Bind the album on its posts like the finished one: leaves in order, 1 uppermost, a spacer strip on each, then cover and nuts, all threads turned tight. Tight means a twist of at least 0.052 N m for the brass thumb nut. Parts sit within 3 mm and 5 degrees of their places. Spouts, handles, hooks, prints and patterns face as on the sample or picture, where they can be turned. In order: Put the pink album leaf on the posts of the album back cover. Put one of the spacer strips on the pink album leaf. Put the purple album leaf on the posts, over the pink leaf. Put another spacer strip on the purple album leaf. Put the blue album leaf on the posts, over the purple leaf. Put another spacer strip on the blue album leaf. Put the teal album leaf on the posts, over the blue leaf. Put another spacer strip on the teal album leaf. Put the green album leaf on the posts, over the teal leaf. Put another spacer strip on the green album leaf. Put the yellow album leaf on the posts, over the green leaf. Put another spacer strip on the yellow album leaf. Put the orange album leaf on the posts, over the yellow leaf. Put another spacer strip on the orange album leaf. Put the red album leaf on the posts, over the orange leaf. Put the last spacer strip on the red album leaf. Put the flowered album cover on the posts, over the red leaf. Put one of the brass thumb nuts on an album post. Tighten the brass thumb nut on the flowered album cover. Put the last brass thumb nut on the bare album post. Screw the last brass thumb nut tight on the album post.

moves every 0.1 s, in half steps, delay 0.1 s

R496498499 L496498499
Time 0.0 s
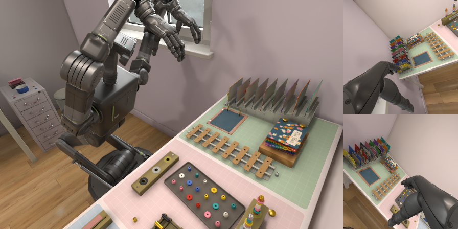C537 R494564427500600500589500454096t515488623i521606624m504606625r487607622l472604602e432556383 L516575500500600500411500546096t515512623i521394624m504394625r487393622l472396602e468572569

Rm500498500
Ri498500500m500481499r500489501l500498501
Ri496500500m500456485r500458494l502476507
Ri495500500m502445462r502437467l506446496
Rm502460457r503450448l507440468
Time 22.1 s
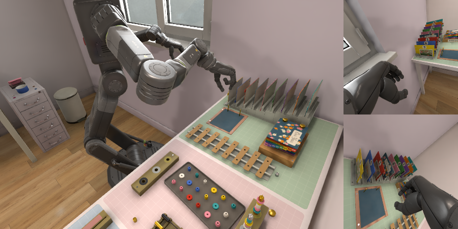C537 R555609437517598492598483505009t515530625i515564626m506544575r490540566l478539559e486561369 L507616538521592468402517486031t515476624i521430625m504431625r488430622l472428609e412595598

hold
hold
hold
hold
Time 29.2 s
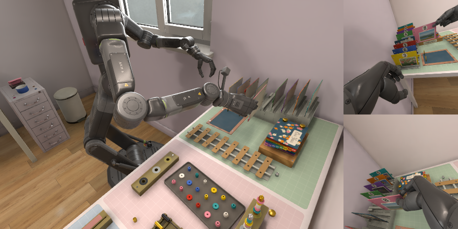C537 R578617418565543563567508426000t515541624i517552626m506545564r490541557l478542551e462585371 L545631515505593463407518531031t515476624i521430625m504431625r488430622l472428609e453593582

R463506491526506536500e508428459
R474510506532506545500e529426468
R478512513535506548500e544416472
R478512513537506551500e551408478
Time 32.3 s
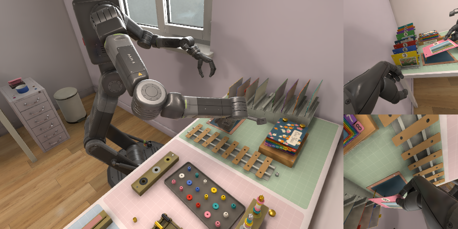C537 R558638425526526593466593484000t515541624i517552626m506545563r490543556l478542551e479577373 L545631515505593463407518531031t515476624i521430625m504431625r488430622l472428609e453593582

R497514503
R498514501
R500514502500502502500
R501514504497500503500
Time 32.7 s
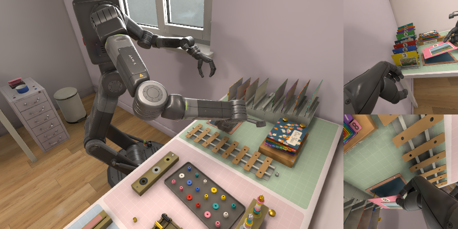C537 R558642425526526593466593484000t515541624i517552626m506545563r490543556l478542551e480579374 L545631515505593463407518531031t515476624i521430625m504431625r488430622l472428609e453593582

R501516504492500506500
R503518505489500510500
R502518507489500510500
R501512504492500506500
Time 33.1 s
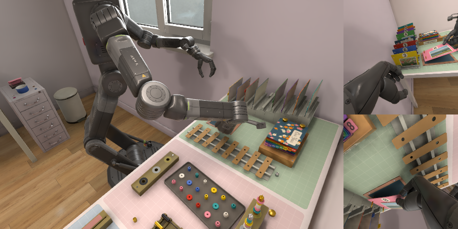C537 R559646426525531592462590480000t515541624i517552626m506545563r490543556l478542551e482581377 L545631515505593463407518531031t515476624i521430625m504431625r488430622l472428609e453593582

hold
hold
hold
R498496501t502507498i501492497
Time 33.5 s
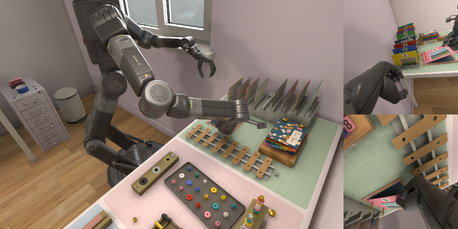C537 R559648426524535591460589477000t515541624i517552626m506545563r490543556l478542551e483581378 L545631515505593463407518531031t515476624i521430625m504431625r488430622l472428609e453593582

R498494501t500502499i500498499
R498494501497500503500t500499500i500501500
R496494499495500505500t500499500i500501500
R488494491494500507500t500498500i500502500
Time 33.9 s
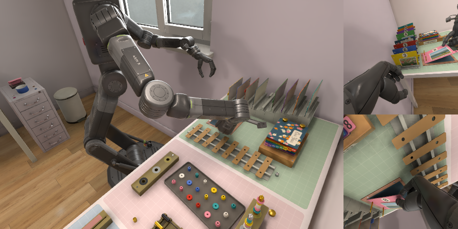C537 R559647426524536590458588476000t515539624i517554626m506545563r490543556l478542551e484581378 L545631515505593463407518531031t515476624i521430625m504431625r488430622l472428609e453593582

R478494480495500505500t500498500i500502500
R471492474493500504500t500493500i499507500m500500502r500499502l500499501
R472486472492500506500t500493500i499509500m500497504r500497503l501497503
R469466469489500510500t500494500i499507500m500499507r500498506l500499504
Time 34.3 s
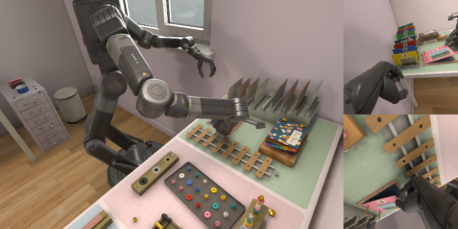C537 R555647422523541588455585472001t515535624i516558626m506544564r490542557l478541551e482578375 L545631515505593463407518531031t515476624i521430625m504431625r488430622l472428609e453593582

R467450469484496513500t500499500i499501500m500500504r500499504l500499503
R464448479477486509500t500495500i499504500m500500503l500501504
R464458489471474501500t500493500i499507500m500500502r500500502l501499504
R465472501467462494500m500500502r500500502l501499504
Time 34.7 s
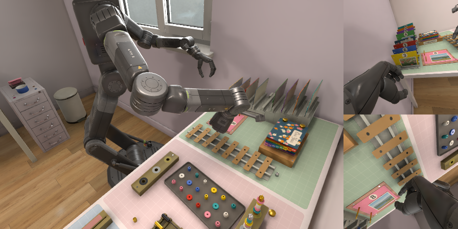C537 R548639416515553583452578459009t515529624i515564626m506543570r490540562l478540556e480570369 L545631515505593463407518531031t515476624i521430625m504431625r488430622l472428609e453593582

R466482510464454489500m500500502r500500502
R466488514464448487500m500500502r500500502
R465488516462446486500m500500502r500500502
R465488516462448486500m500500502
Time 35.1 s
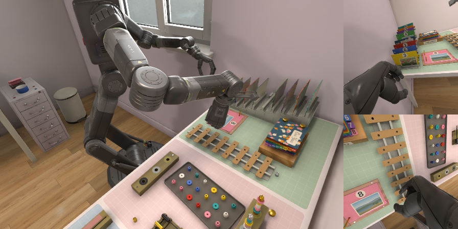C537 R541636417495572569477566429017t515524624i515570626m506543572r490540565l479539559e481565367 L545631515505593463407518531031t515476624i521430625m504431625r488430622l472428609e453593582

R465488516462450486500m500501502r500500501
R465490516464448487500
R463490517464448487500
R460490519463448484500
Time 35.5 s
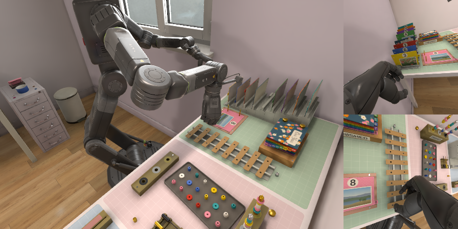C537 R534635419482588544512546412017t515524624i515570626m507544574r490540566l479539560e483564368 L545631515505593463407518531031t515476624i521430625m504431625r488430622l472428609e453593582

R461490517463450484500
R460492519462448486500
R460492519462450486500
R463494517464452487500
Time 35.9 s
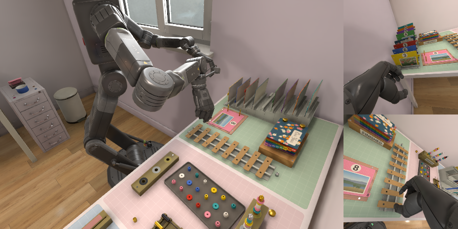C537 R526634421482598512547520414017t515524624i515570626m507544574r490540566l479539560e484567369 L545631515505593463407518531031t515476624i521430625m504431625r488430622l472428609e453593582

R466500514468456488500
R470522511473464491500
R475546510481474493500
R486558507489486495500
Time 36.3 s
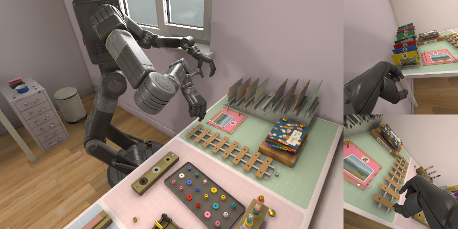C537 R520636422490599487571498429017t515524624i515570626m507544574r490540566l479539560e484572372 L545631515505593463407518531031t515476624i521430625m504431625r488430622l472428609e453593582

R493554502
R498532501498498500500
hold
hold
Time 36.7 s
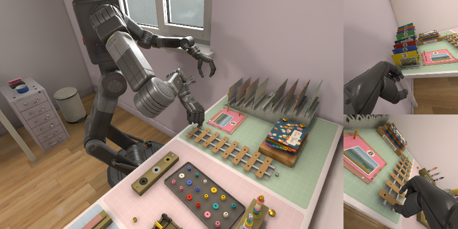C537 R519646423492598483574495433017t515524624i515570626m507544574r490540566l479539560e483577375 L545631515505593463407518531031t515476624i521430625m504431625r488430622l472428609e453593582

hold
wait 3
R498516500e504500501
R498534500
R500542500
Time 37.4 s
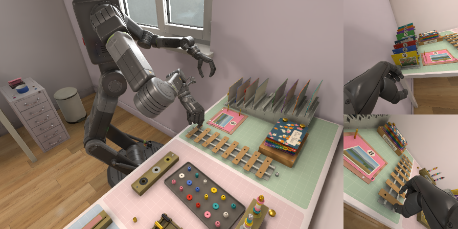C537 R519647422492598483574495433017t515524624i515570626m507544574r490540566l479539560e483577375 L545631515505593463407518531031t515476624i521430625m504431625r488430622l472428609e453593582

R500536502
R498522501
hold
hold
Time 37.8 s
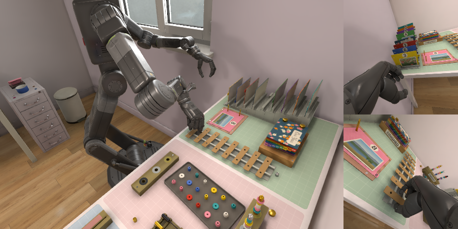C537 R519654422492598483574495433017t515524624i515570626m507544574r490540566l479539560e483580377 L545631515505593463407518531031t515476624i521430625m504431625r488430622l472428609e453593582

Rt500503500i500495500
Rt500505500i500493500
R500498502t500505500
Rt500502500i500496499m500500499
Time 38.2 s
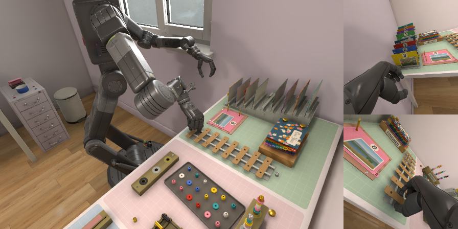C537 R519654422492598483574495433012t515528624i515565626m507544574r490540566l479539560e483580377 L545631515505593463407518531031t515476624i521430625m504431625r488430622l472428609e453593582

Rt500502500i500499499m499500500
hold
hold
Rt500502500
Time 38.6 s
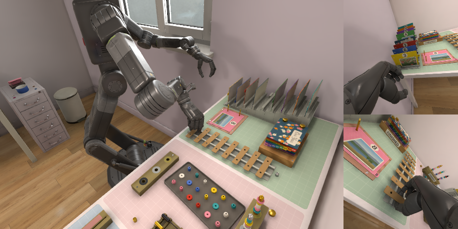C537 R519654422492598483574495433010t515529625i515564625m506544574r490540566l479539560e483580377 L545631515505593463407518531031t515476624i521430625m504431625r488430622l472428609e453593582

Rt500503499
hold
R500498502i500499500
hold
hold
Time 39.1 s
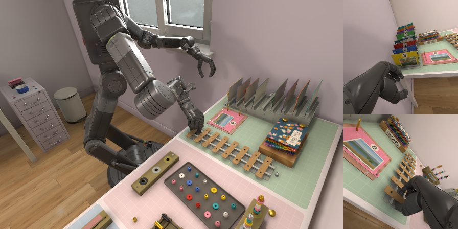C537 R519654422492598483574495433009t515530624i515565625m506544575r490540566l479539560e483580377 L545631515505593463407518531031t515476624i521430625m504431625r488430622l472428609e453593582

Ri500498500
hold
R498494501
R498476501
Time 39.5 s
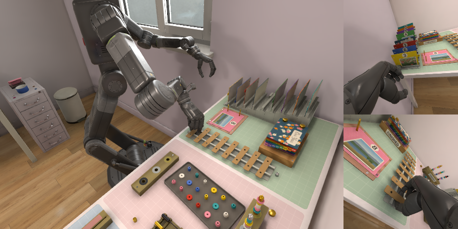C537 R519654423492598483574495433009t515530624i515565626m506544574r490540566l479539560e483580377 L545631515505593463407518531031t515476624i521430625m504431625r488430622l472428609e453593582

R500454502500498498500t500502500i500497499
R507440504500492498500
R515440508500486498500
R527458517500474498500
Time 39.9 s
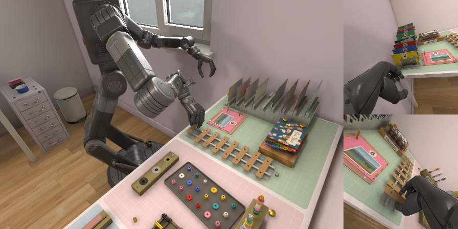C537 R520646423493598484576494436009t515529625i515564625m506544574r490540566l479539560e483577375 L545631515505593463407518531031t515476624i521430625m504431625r488430622l472428609e453593582

R537476524499464496500t501503500i501498500
R548490529500452494500
R558492533500446492500i501498499
R561494534500440492500t500503499i499497499m501500500e509472490
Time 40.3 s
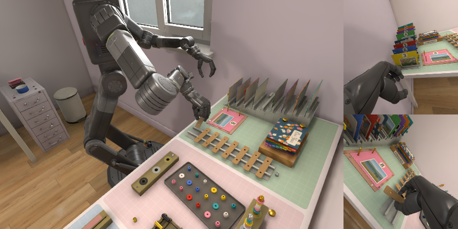C537 R529641428501598483591492458009t515530625i516564626m506544574r490540566l479539560e485573374 L545631515505593463407518531031t515476624i521430625m504431625r488430622l472428609e453593582

R563494537500438492500e511470490
R565494535502436492500
R565492535502438492500t500503499
R563492535502438492500i500497499
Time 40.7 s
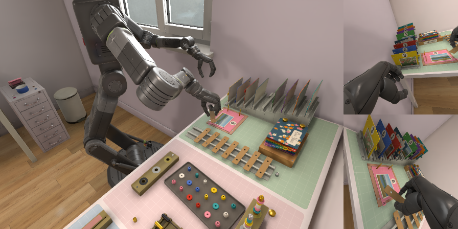C537 R542641435513598486599487500009t515530625i515564626m507544574r490540566l479539560e487568372 L545631515505593463407518531031t515476624i521430625m504431625r488430622l472428609e453593582

R563492535502438492500
R563494535502438492500
R563494535502440490500
R558496531502446492500
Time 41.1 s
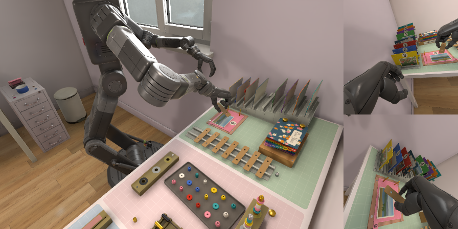C537 R556640442522597494590482541009t515530624i515564625m507544574r490540566l479539560e488564371 L545631515505593463407518531031t515476624i521430625m504431625r488430622l472428609e453593582

R552496530501452494500i500497499
R549502535501462494500
R547508541501470494500t500504499
R542514539501478496500
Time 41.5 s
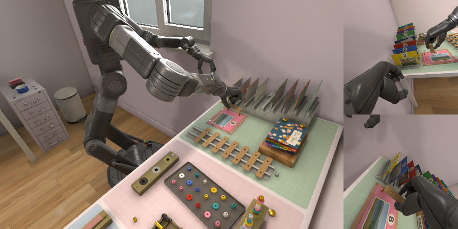C537 R567640449527596502572478566009t515530624i515564625m507544574r490540566l479539560e494563375 L545631515505593463407518531031t515476624i521430625m504431625r488430622l472428609e453593582

R535512534500486498500
R519506521500492498500
Ri500496500
hold
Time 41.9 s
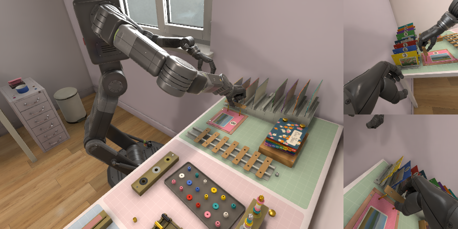C537 R573643455528596505565477572009t515530624i515564625m507544574r490540566l479539560e501564381 L545631515505593463407518531031t515476624i521430625m504431625r488430622l472428609e453593582

hold
R498498501
hold
hold
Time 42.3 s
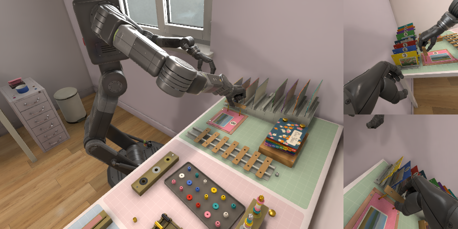C537 R573643455528596505565477572009t515530624i515564626m507544574r490540566l479539560e501564381 L545631515505593463407518531031t515476624i521430625m504431625r488430622l472428609e453593582

R498498501
R496498501i500496498
hold
R498498501
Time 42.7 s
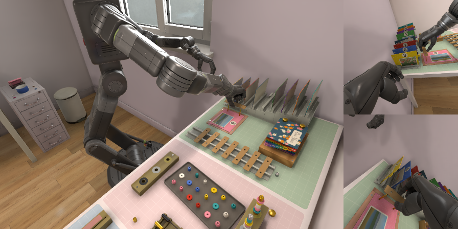C537 R573643455528596505565477572009t515530624i515564625m507544574r490540566l479539560e500564382 L545631515505593463407518531031t515476624i521430625m504431625r488430622l472428609e453593582

hold
Ri500496499
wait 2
Rt499503500
hold
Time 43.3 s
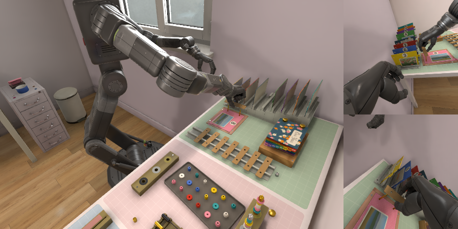C537 R573643455528596505565477572009t515530624i515564625m507544574r490540566l479539560e501564382 L545631515505593463407518531031t515476624i521430625m504431625r488430622l472428609e453593582

hold
hold
Rt501504499i500497500
hold
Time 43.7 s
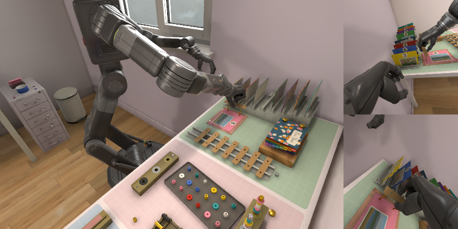C537 R573643455528596505565477572009t514529625i515563625m507544574r490540566l479539560e501564382 L545631515505593463407518531031t515476624i521430625m504431625r488430622l472428609e453593582

hold
R496496499t501504499
hold
hold
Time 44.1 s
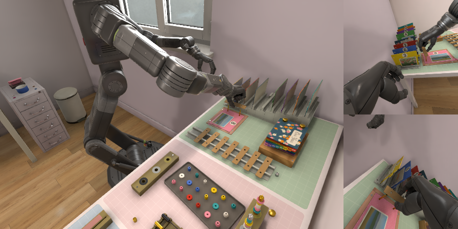C537 R573643455528596505565477572009t515530625i515564626m507544574r490540566l479539560e500564381 L545631515505593463407518531031t515476624i521430625m504431625r488430622l472428609e453593582

hold
R498508501497502503500
R498520501494504507500
R498522501495504505500i501496499e514502516
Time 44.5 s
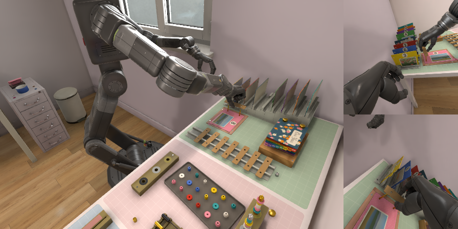C537 R573643455527596504566478572008t515530625i515564626m507544574r490540566l479539560e501564382 L545631515505593463407518531031t515476624i521430625m504431625r488430622l472428609e453593582

R498516501e508504510
R498512501t501503498i501495498
R498514501
R498514501
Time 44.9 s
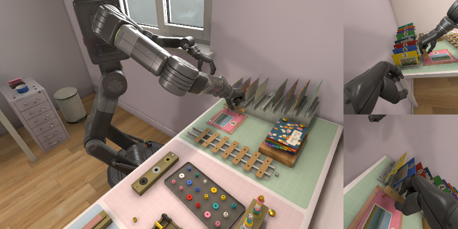C537 R572648455525597502567481571009t515530624i516563625m507544574r490540566l479539560e502565384 L545631515505593463407518531031t515476624i521430625m504431625r488430622l472428609e453593582

R498516501t500502499i500498499
R498518500t500501500i500499500m500500499r500500499l500500499
R498518500i500499500
R498510501i500499500
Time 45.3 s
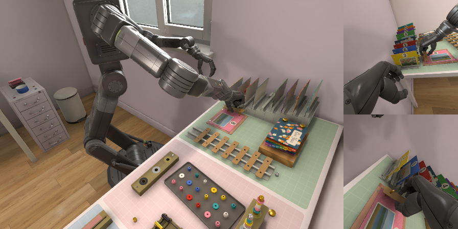C537 R573651455525597502567481571009t515530623i515564625m507544574r490540566l479539559e502568385 L545631515505593463407518531031t515476624i521430625m504431625r488430622l472428609e453593582

Rt500499500i500499500m500500501r500500501l500500501
Rt500498500i500501500
Rt500497500i500502500
Rt500497500i500503500
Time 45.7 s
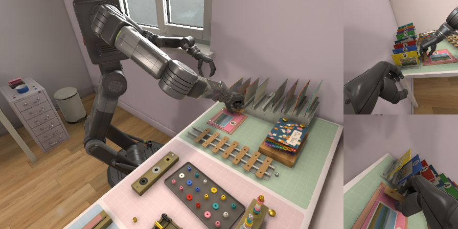C537 R573653455525597502567481571010t515529624i515564625m507544574r490540566l479539560e502569386 L545631515505593463407518531031t515476624i521430625m504431625r488430622l472428609e453593582

Ri500503500
Rt500498500i500503500
Rt500498501
hold
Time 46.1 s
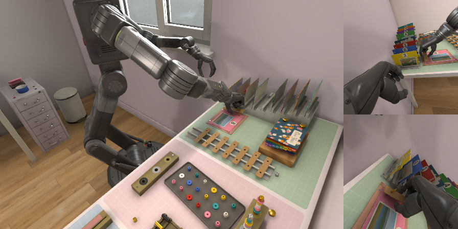C537 R572653455525597502567481571015t515526624i515568625m507544575r490540566l479539560e502569386 L545631515505593463407518531031t515476624i521430625m504431625r488430622l472428609e453593582

hold
R496476501i499501500
R493456502
R478448507500500498500i500501500
R457456514502498499500
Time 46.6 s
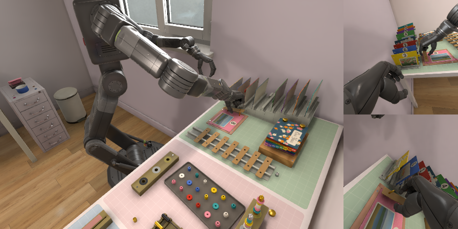C537 R572649455525597502567481571017t515524625i515569625m507544575r490540566l479539560e502567384 L545631515505593463407518531031t515476624i521430625m504431625r488430622l472428609e453593582

R440470516503496497500
R440482516503496497500
R458502510503498497500
R484516506
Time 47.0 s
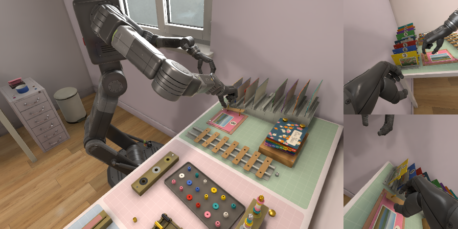C537 R562643457527596504566479572017t515524625i515570625m507544575r490540566l479539560e497566378 L545631515505593463407518531031t515476624i521430625m504431625r488430622l472428609e453593582

R497524503500500500500
R499522504
R498522501
R498522501
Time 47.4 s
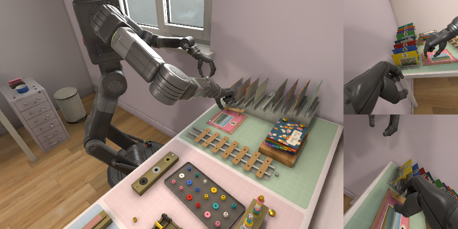C537 R561647458528596504565478572017t515524625i515570625m507544575r490540566l479539560e495569379 L545631515505593463407517531031t515476624i521430625m504431625r488430622l472428609e453593582

R498522500
R498520501
R498520501
R498520501
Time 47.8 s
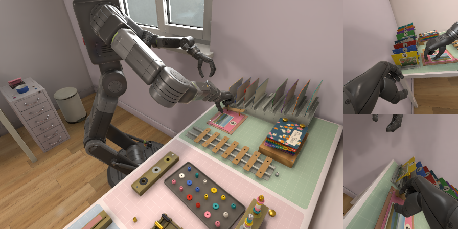C537 R561652458528596504565478572017t515524625i515570625m507544575r490540566l479539560e495572381 L545631515505593463407518531031t515476624i521430625m504431625r488430622l472428609e453593582

R496516499
hold
R499512498t500499500
Rt501499500
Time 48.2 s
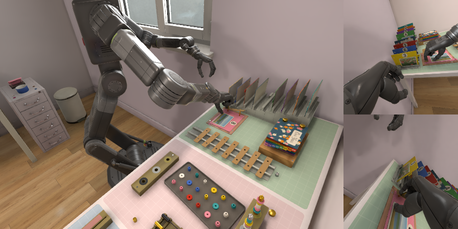C537 R561653458528596505565477572017t514525624i515571625m507544575r490540566l479539560e494574381 L545631515505593463407518531031t515476624i521430625m504431625r488430622l472428609e453593582

Ri500498500
R499502498t501504500i500501500 L500498500
R499484496500502502500t501501500i500499500m499499499r500500499l500500499
R502466492504506501500m499499498
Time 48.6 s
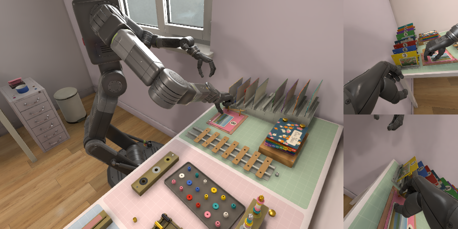C537 R561653458528596505565477572017t514525624i515571625m507544575r490540566l479539560e494574381 L545631515505593463407518531031t515476624i521430625m504431625r488430622l472428609e453593582

R507452489512512503500t501500500i500498500r500501498l500501498
R510448484520518503500t500501500i500499500m500500498
R514446477530526505500
R518442470535532507500i500499500
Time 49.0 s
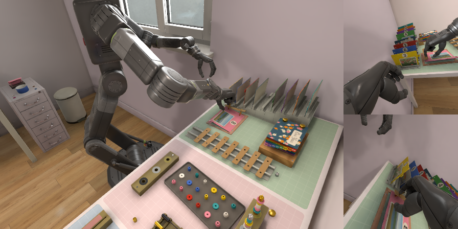C537 R562646456527596510571473565014t515527624i515570625m506543573r490541564l478540558e493571378 L545631515505593463407518531031t515476624i521430625m504431625r488430622l472428609e453593582

R521434466539536508500t500501500i500499500l501500500e468488471
R523430465542538506500e468490473
R527430466544540507500m500500502r500499502l500499502
R532438463546542507500t500502500i500496500l500499502
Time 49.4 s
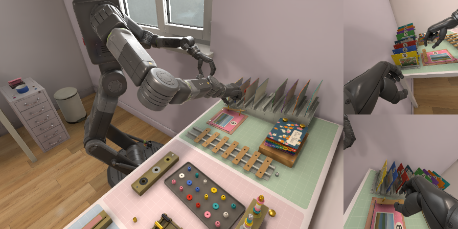C537 R567633450526592529585464538013t515528624i516569625m506543572r490541564l479540558e486568372 L545631515505593463407518531031t515476624i521430625m504431625r488430622l472428609e453593582

R541448461546540507500
R552460459546540507500i500499500
R564472460546542507500t500502500i500499500m500500499r500500499l500500499
R570480460545542509500t499500500m500500501r500501500l500501500
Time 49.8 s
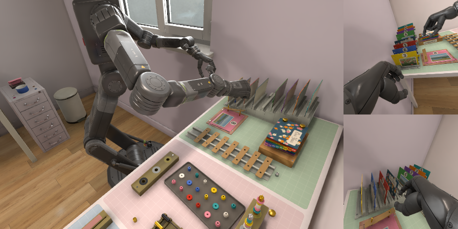C537 R575622443532581549593463500010t515529624i516566625m506543574r490540566l479539560e481571370 L545631515505593463407518531031t515476624i521430625m504431625r488430622l472428609e453593582

R571484458545542509500t500501500i500498500m500500499r500500499l500500499
R572482459544540507500t500499500i499499500m500500501r500500501l501500500
R570486460544542507500
R570484462544540507500l500500501
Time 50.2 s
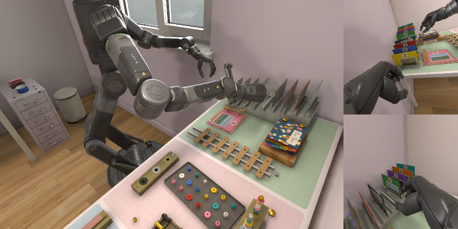C537 R591618435543566561590475464009t515530624i516565625m506543573r490540565l479539559e481579375 L545631515505593463407518531031t515476624i521430625m504431625r488430622l472428609e453593582

R565486463542538506500e524530543
R560486466538536505500
R550488474532530506500
R538490481526524504500
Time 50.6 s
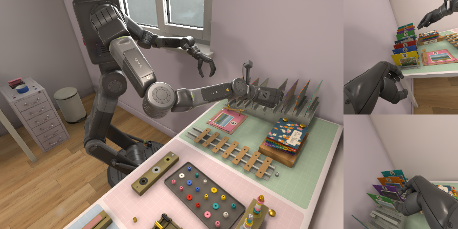C537 R605615427557550565577495437009t515529624i515565625m506543574r490540566l479539560e486585384 L545631515505593463407518531031t515476624i521430625m504431625r488430622l472428609e453593582

R528490487518518502500
R517492492510512502500
R505494495504506501500
hold
